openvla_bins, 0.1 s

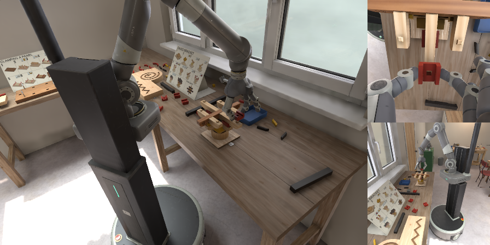R 236 -40 944, 12 80 58, 84 -40 37, 36, tips 0 -30 176, 30 96 176, 0 29 178, -30 95 176. Base. Camera 754, -11 -81 -58

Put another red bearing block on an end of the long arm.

128 129 128 128 128 128 35 128 128 128 128 128 128 128 128 128 128 128 128 128 128 128
